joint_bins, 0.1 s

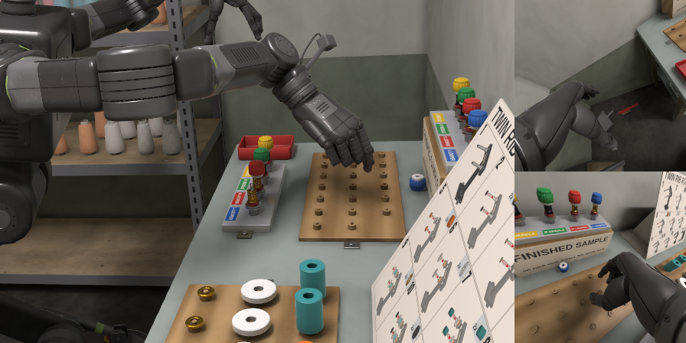R joints 112 48 -106 100 -127 82 -52, 621 -287 75, 34 16 -92, 45 -89 1, 21, tips 15 21 124, 15 71 125, 6 44 74, -10 40 66, -21 39 60. L joints 96 61 -55 123 73 -99 55, 468 252 196, 0 0 -100, -100 0 0, 96, tips 15 12 123, 21 -106 124, 4 -106 125, -13 -107 122, -28 -104 102. Torso joints 177. Base. Camera 363 -1309 508, 8 92 -39, 99 -12 -7

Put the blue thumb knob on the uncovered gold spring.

121 113 129 105 125 130 145 48 128 128 128 128 128 128 128 128 128 128 128 128 128 128 128 128 128 128 128 128 128 128 255 128 128 128 128 128 128 128 128 128 128 128 128 128 128 128 128 128 128 128
